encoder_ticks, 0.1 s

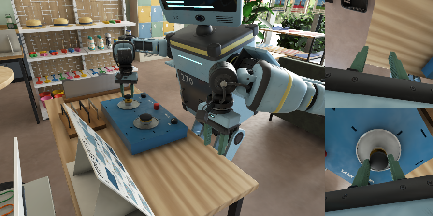R joints 105 64 -89 135 89 -90 13, 338 -257 124, 0 0 -100, 84 -53 0, 39. L joints 142 83 -110 125 101 -100 45, 340 403 216, 0 1 -100, 6 -100 -1, 46. Torso joints 477. Base. Camera 745 779 614, -46 -76 -46, -86 52 0
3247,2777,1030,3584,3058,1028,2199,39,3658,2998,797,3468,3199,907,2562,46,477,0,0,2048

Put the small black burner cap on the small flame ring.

3242,2776,1028,3586,3052,1031,2202,29,3658,2998,797,3468,3199,907,2562,46,477,0,0,2048
